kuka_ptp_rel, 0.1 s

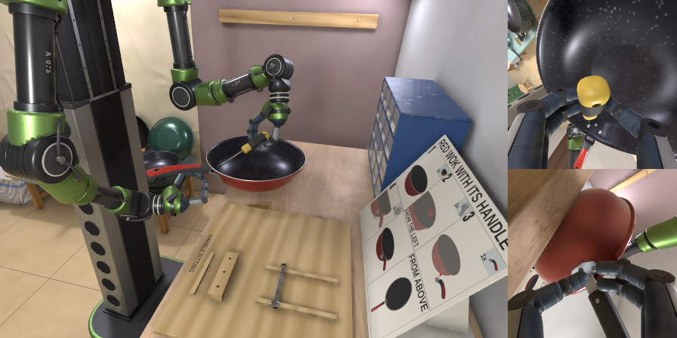R joints -92 -26 71 77 75 -92, 256 11 927, 55 73 40, -79 30 54, 8, tips 0 -13 130, 12 12 130, -12 12 130. L joints -2 -4 120 -160 104 -12, 375 164 1009, -46 -7 -89, 81 -44 -38, 25, tips 0 21 144, 12 -21 145, -12 -21 146. Torso joints 753. Base. Camera 679 -742 1439, -29 82 -49, 94 34 2

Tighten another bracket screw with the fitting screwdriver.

R: PTP_REL {A1 0.34, A2 0.11, A3 -0.01, A4 -0.23, A5 -0.26, A6 -0.02}
R: GRIP(8.0)
L: GRIP(10.1)
